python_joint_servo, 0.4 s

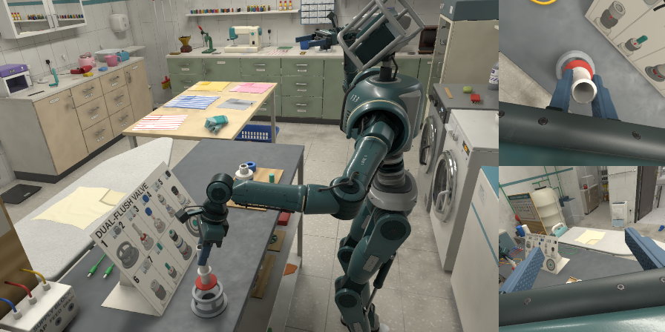R joints 41 68 30 135 -83 74 22, 339 -267 572, 83 55 -7, 55 -84 3, 110. L joints 43 74 -32 72 -112 79 22, 480 626 174, 29 17 -94, 52 -86 1, 25. Torso joints 477. Base. Camera 125 1288 817, 26 -85 -46, -96 -27 -6
right.servo_j([0.721, 1.180, 0.520, 2.349, -1.457, 1.285, 0.391])
right.gripper.move(0.110)
left.servo_j([0.753, 1.294, -0.560, 1.259, -1.954, 1.381, 0.388])
left.gripper.move(0.025)
torso.move(0.477)
base.move(0.000, 0.000, 0.000)

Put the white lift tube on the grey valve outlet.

left.servo_j([0.753, 1.293, -0.560, 1.249, -1.957, 1.374, 0.386])
left.gripper.move(0.000)
